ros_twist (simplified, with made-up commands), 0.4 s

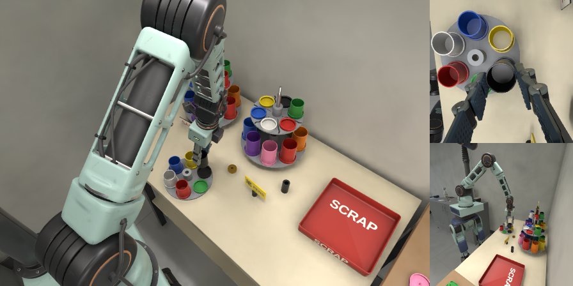R 382 280 118, -8 19 -98, 92 39 0, 41. Base. Camera 114 -249 905, 33 53 -78, 81 -58 -6

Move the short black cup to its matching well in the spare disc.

twist: {linear: {x: 0.002, y: -0.002, z: -0.056}, angular: {x: 0.00, y: 0.00, z: 0.00}}
gripper: {position: 0.039}
cmd_vel: {linear: {x: 0.000, y: 0.000}, angular: {z: 0.000}}
